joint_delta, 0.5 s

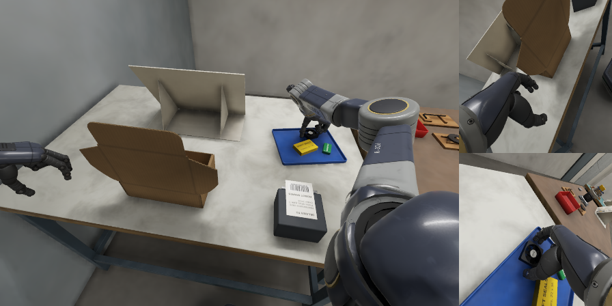R joints 51 89 -112 37 69 -73 92, 543 -627 801, 0 0 -100, -11 -99 0, 70, tips 15 4 125, 24 90 126, 7 89 125, -10 40 66, -21 39 60. L joints 45 80 -62 64 99 -89 -54, 567 235 934, 0 0 -100, -30 95 0, 61, tips 15 -9 124, 24 -84 125, 6 -84 125, -10 -40 66, -21 -39 59. Torso joints 469. Base. Head -26 45. Camera 107 -36 1333, 63 -31 -71, -44 -90 0

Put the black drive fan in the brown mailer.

R500497499501497502503479t500511500i500490499m500487501r500500500l500500500 Lt500500500i500500499m500500500r500500500l500500499 B500500500
